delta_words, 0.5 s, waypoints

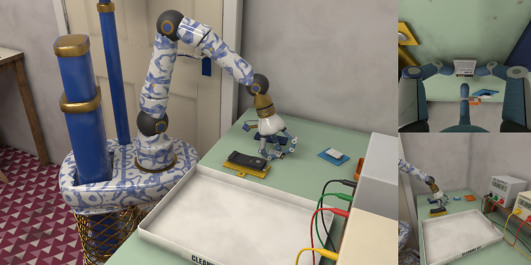R 267 691 990, 35 91 -21, 82 -19 54, 40, tips 0 -30 132, 25 16 132, -21 13 131. Base. Camera 698, 0 52 85, 100 1 0

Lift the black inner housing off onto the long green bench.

R up 4 close 5t500501500i496496498m502498500 B500500500
